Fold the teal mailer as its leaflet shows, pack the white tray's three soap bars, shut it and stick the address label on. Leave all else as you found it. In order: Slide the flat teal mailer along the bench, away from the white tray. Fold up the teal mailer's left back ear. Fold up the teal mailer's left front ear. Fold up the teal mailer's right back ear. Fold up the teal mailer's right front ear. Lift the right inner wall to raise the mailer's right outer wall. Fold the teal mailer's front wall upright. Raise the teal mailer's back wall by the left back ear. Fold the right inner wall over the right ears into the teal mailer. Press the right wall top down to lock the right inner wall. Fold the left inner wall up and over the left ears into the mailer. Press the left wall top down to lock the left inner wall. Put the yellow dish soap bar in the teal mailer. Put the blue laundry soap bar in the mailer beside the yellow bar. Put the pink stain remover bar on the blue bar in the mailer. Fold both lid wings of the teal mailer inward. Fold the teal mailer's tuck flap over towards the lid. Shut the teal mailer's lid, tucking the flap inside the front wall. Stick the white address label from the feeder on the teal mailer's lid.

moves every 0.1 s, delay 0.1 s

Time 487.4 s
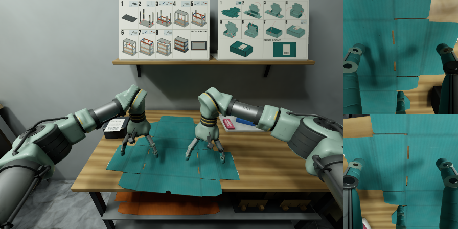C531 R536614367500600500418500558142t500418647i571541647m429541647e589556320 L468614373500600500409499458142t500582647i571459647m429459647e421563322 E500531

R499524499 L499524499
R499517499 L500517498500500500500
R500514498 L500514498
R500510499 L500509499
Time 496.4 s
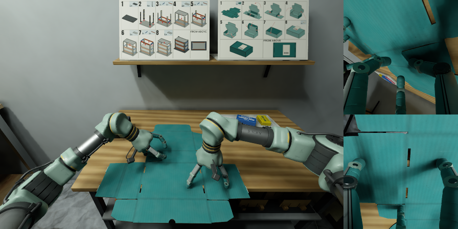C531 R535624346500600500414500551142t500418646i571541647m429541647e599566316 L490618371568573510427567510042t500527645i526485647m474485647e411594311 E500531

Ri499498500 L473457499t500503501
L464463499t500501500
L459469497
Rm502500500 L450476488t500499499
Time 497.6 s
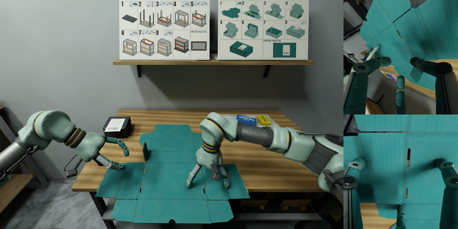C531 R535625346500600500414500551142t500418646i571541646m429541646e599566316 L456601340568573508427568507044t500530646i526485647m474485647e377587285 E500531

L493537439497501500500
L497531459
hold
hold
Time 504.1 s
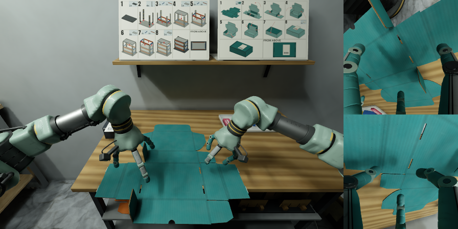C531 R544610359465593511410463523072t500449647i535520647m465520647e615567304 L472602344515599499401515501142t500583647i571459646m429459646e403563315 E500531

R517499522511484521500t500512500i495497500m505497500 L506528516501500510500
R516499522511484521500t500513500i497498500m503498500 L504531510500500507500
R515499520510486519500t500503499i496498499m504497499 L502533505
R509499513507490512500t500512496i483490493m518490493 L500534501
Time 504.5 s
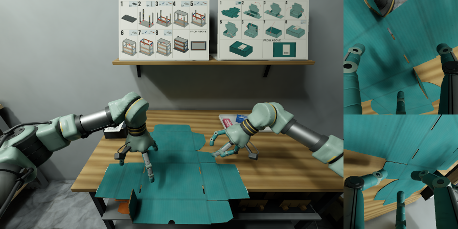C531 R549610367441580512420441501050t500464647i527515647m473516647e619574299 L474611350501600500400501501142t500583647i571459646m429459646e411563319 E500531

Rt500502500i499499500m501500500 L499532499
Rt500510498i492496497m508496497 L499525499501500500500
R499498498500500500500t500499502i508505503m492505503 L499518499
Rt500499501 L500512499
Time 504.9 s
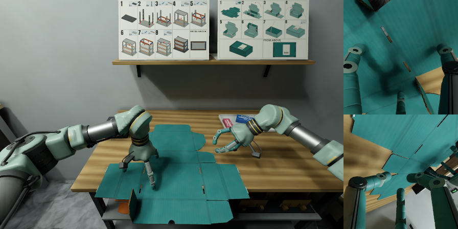C531 R552610370432572511427432491033t500471646i519511645m481511644e618576299 L474622351500600500400500501142t500583647i571459646m429459647e412570319 E500531

L500510498
L499507498t500499500
hold
Lt500498500
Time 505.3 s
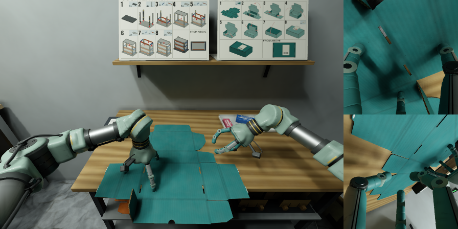C531 R552610371432572511427432491043t500471647i525515646m475515646e618576299 L475625352500600500400500501142t500584646i572459646m429459646e412572319 E500531

Lm501499500
Lt500497501
Li499500501
Lm501500501
R498499500 Li498501501
Lt500496502
hold
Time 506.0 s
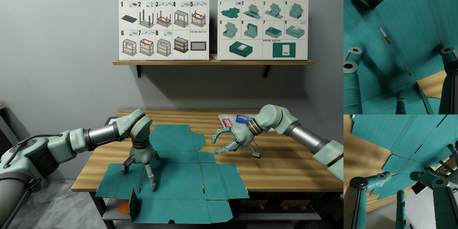C531 R552610371432572511427432491043t500470647i525515647m475515647e618576299 L475625352500600500400500500142t500583646i572459646m429459646e412572319 E500531

hold
R498515499
R497530498
R496534498 Li497501501
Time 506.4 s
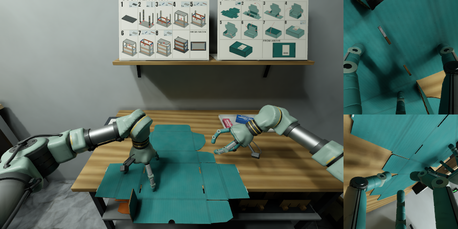C531 R551612371432572511427432491043t500470647i525515647m475515647e618577300 L475625352500600500400500500142t500583646i572458646m429459647e412572319 E500531

R495524499 Lt500495501
R491511499 Lt500495502
R488504499 Li497502502
R486501499 Lm501501500
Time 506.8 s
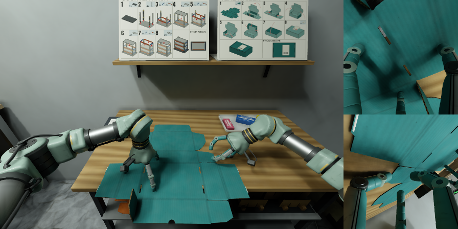C531 R550621371432572511427432491042t500472646i525515647m475515647e617581299 L474625352500600500400500501142t500583646i572458646m429459647e412572319 E500531

R486499499t500497501
R489493500500500499500 Lt500495502
R489487499500500497500t500497501 Lm502501501
R486482500499501490500
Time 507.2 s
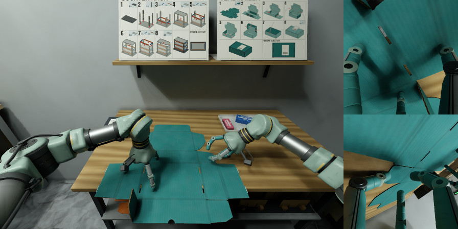C531 R546620371433573511426433491045t500468647i525515647m475515647e615582300 L474625352500600500400500500142t500583646i572459647m428459646e412572319 E500531

R484480500499502483500t500502500 Lt500494502i496502501m502500501
R481480500500503477500t500505499 L499507498
R478482499500503474500t500507499
R476484499500504473500t500509498 Li496502502
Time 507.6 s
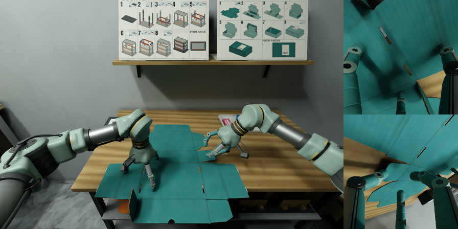C531 R543614371449585512414449494048t500463648i525515647m475515647e613574305 L474625352500600500400500500142t500583646i572459646m428459646e412572319 E500531

R479486500499503476500t500510498 Lt500494502
R498492499498501492500t500512497
R520499499496499512500t500513497 Lt500493502m503500501
R534508498496497527500t500511497
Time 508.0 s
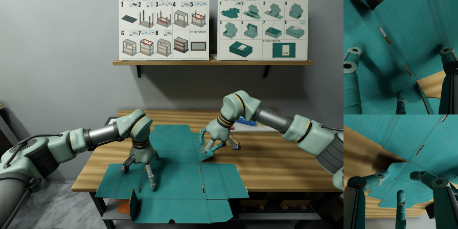C531 R540610371469594512405470496044t500469647i525515647m475515647e605563313 L475625352500600500400500500142t500582646i571458646m429459646e413571319 E500531

R536513499499497533500t500503500
R525521499502497529500t500496501
R514526499504498523500t500494501 Li495503503
R501522499504499514500t500496501
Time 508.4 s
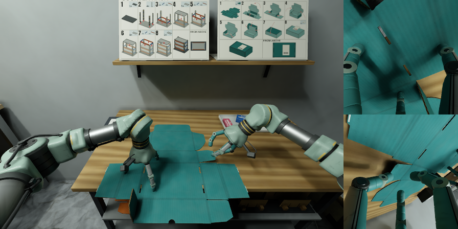C531 R550616371439578509421439494041t500473646i525515647m475515647e615574303 L474625352500600500400500500142t500582646i572458646m429458646e412571319 E500531

R492512499 Lt500494503
R487502499
R484497499 Li495503502
R486494499 Li495503502m503501501
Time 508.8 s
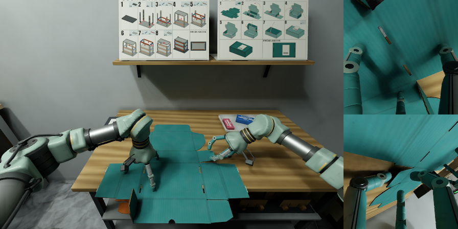C531 R547620371432572511427432491043t500470647i525515647m475515647e616581299 L474625352500600500400500500142t500582647i571459647m429459646e412571319 E500531

R486491500 Lm503501502
R483484499
R477477500 Lt500493502
R471473499
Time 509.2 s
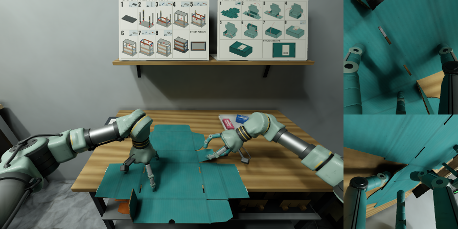C531 R543617371432572511427432492043t500470647i525515647m475515647e615581301 L474625352500600500400500500142t500582647i571459647m429459647e412571319 E500531

R467474500 Lm503501501
R464479500
R462484500
R461492500 Lt500493502
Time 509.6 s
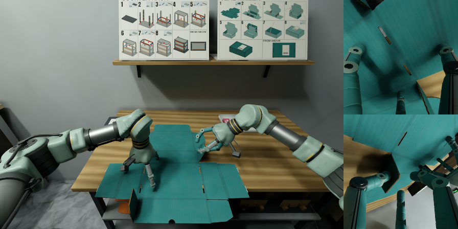C531 R532609371432572511427432492044t500469647i525515647m475515647e611578306 L475625352500600500400500500142t500582647i571459647m429459647e412571319 E500531

R461500500 Lm503501501
R464511499 Li494504502
R468520499
R475529499 Lm503501501
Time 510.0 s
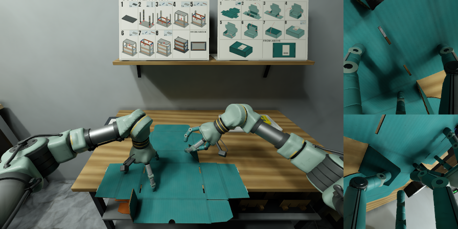C531 R521609371432572511427432491044t500470647i525515647m475515647e604578310 L475625352500600500400500500142t500582646i571459647m429459647e413571319 E500531

R482532499 Li494504502
R490525499
R496510500
R502488499
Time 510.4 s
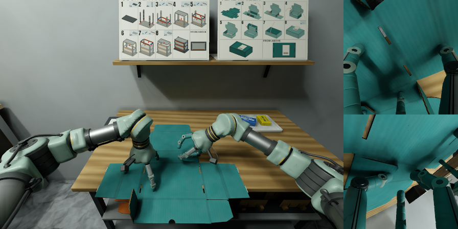C531 R514618371432572511427432492041t500474645i525515647m475515647e599584311 L475625352500600500400500500142t500582646i571459646m429459646e413571319 E500531

R507471499t500495501 Li494504503
R517460500t500495501 Lm504501501
R527458500
R535464499t500499500
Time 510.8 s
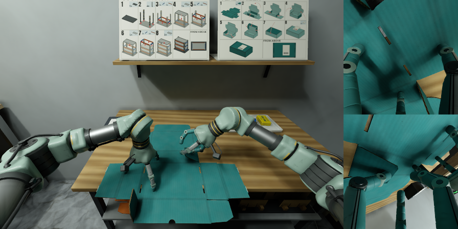C531 R517610371432572511427432492044t500469646i525515647m475515647e601580311 L475625352500600500400500500142t500582646i571458646m429459646e413571319 E500531

R541469497t500501500 Li493505504
R550476486
R556481473499499500500 Lt500493503
R551491454498499500500
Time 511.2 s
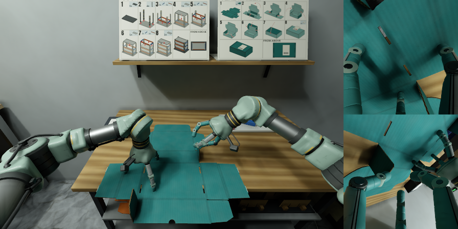C531 R532600369432572511427432492043t500470646i525515647m475515647e610573308 L475625351500600500400500500142t500582646i571459647m429459646e413571319 E500531

R540500440497499500500 Lm504502502
R527507430497500500500
R521510426497500500500
R517513425497500500500
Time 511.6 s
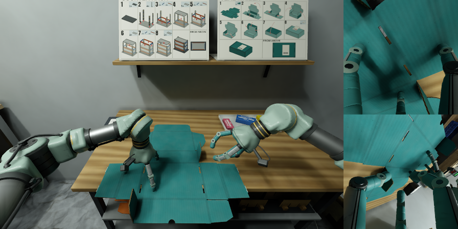C531 R545600349432573509427432493043t500470646i525515647m475515647e626573292 L474625352500600500400500500142t500582647i571459647m429459646e412571319 E500531

R515517426497499500500
R511528432497499500500 Li493504502m504501502
R506537440497499500500
R502531460
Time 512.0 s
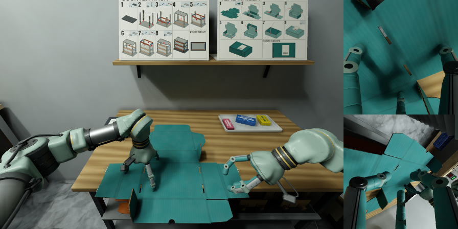C531 R550607325432573507427432495043t500470646i525515647m475515647e638573272 L474625352500600500400500500142t500582647i571459647m429459646e412571319 E500531

R500516479
hold
L499507499t500493502
hold
R499499500
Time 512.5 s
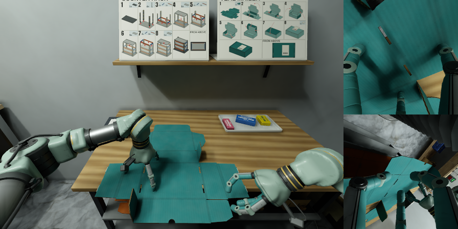C531 R551613317432573506427432496043t500470646i525515647m475515647e641573264 L474625352500600500400500500142t500582647i571459646m429459647e412571319 E500531

Li493505503
R499500501
Li493504504
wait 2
R499511499
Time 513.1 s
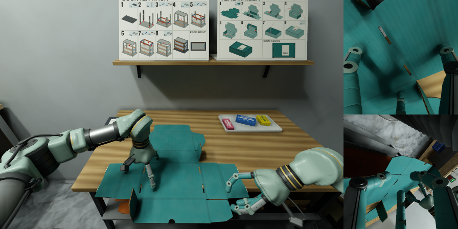C531 R551614317432573506427432496043t500470646i525515647m475515647e641573265 L475625352500600500400500500142t500582646i571459647m429459647e412572319 E500531

R498523499
R494532499
R490530499
R481518500
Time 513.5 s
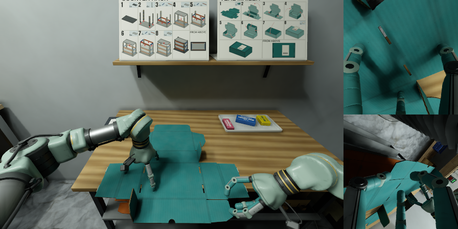C531 R550620317432573506427432496043t500470646i525515647m475515647e640575265 L474625352500600500400500500142t500582646i571459647m429459647e412572319 E500531

R475503500 Li493504502
R477485500
R483473500
R485467500
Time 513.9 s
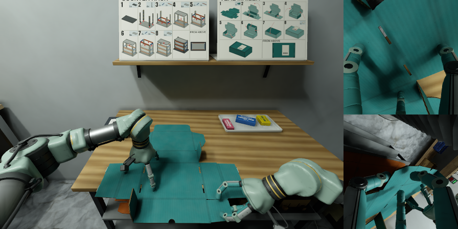C531 R544623317432573505427432496044t500470646i525515647m475515647e637580269 L475625352500600500400500500142t500582646i571459647m429459647e412572319 E500531

R481467500
R474470499e488495527
R468474500e484498532
R465480500t500502500 Li492504503
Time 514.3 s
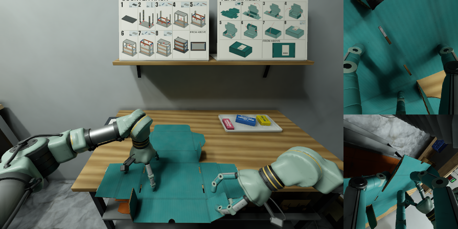C531 R538613317432573506427432496044t500469647i525515647m475515647e635578275 L474625352500600500400500500142t500582646i571459646m429459647e412572319 E500531

R462486500
R462494500 Lt500494502m504500501
R462502499
R465512500
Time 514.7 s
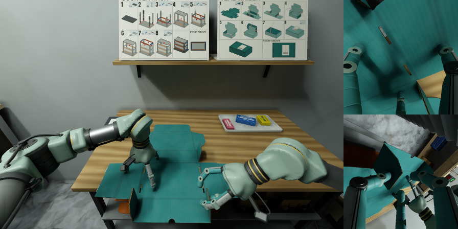C531 R528607318432573506427432496044t500469647i525515647m475515647e628579286 L475625352500600500400500500142t500582647i571459646m429459647e412571319 E500531

R468520499
R475528500 Li492503503
R482532499
R490524500
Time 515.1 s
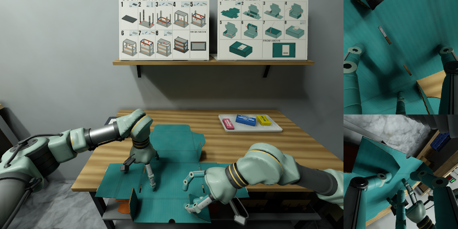C531 R515613317432573505427432496043t500471647i525515647m475515647e620586294 L475625352500600500400500500142t500582647i571459646m429459646e413571319 E500531

R496510499 Li492504504
R503487500 Lt500494503
R508470499t500496501
R518459500 Lm504501502
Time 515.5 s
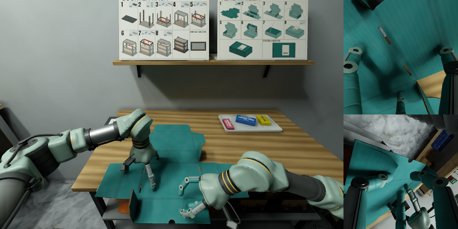C531 R513618317432573506427432496041t500473646i525515647m475515647e618589294 L475625352500600500400500500142t500582647i571459647m429459646e413571319 E500531

R526459499t500497500
R534464499t500499500
R540469500 Lt500495502
R551475502e534473462 Lt500495501
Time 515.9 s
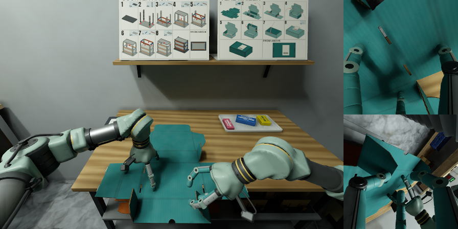C531 R521605317432573506427432496044t500469646i525515647m475515647e624581291 L475625352500600500400500500142t500581647i571459647m429459647e413571319 E500531

R561482506 Lt500496501i492503502
R568491510
R570500513
R570508515 Lm504501501
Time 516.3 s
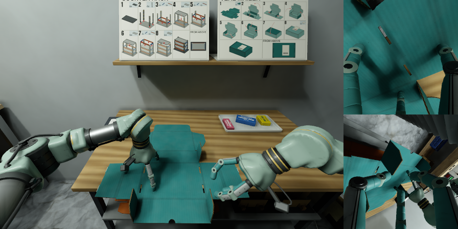C531 R540598319432573506427432496044t500470646i525515647m475515647e636572277 L475625352500600500400500500142t500582647i571459647m429459647e413571319 E500531

R568515517501500500500 Lt500496501
R561527517
R551536516 Lm504500501
R533531511
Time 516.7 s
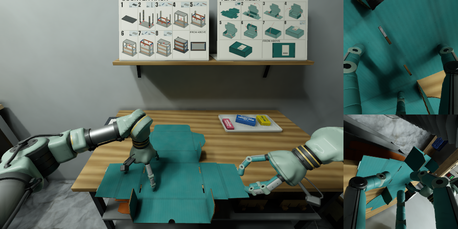C531 R563603325431572506427431495044t500470646i525515647m475515647e642568263 L475625352500600500400500501142t500582646i571459646m429459646e412572319 E500531

R516517506 Lt500496502
hold
Li492503504
Lm504500502
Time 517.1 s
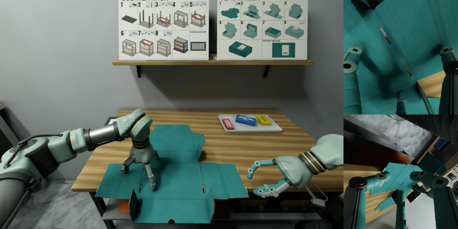C531 R572611328431572506427431495044t500470646i525515647m475515647e642569260 L474625352500600500400500501142t500582647i571459646m429459646e412572319 E500531

R499499499
hold
R497504500t500492500i508505500m492504500
R492513501t500483500i515509500m485508500 Lt500497501
